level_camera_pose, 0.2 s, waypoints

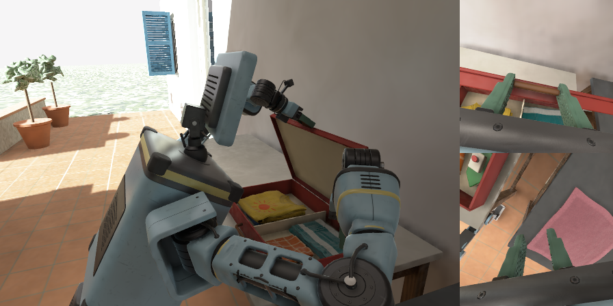R 280 440 603, 1 100 0, 92 -1 -40, 30. L 271 235 1054, 78 56 27, 32 0 -95, 60. Base. Camera 1480, -1 31 95, 100 3 0
R570610401501600500592499460030 L568559513578556527532500405060 B500500500

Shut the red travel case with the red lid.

L562560512578557527533501406053 B499500500
